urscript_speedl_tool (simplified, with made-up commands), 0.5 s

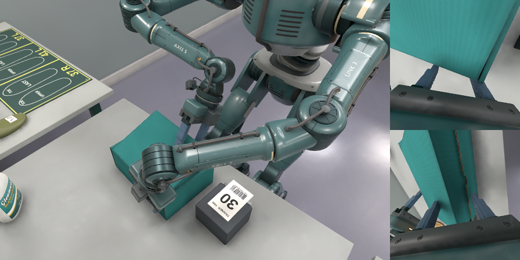R -17 547 496, -37 87 -34, 63 50 59, 70. L -117 592 360, -25 93 25, 62 36 -69, 70. Base. Camera 666, 0 71 70, 100 0 0

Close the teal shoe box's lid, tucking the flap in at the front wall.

right: speedl(in_tool([0.000, 0.034, 0.032, -0.30, -0.01, 0.00]), a=5)
right: rq_move(94)
left: speedl(in_tool([0.000, 0.000, 0.000, 0.00, 0.00, 0.00]), a=5)
left: rq_move(93)
set_base([0.000, 0.000, 0.000])
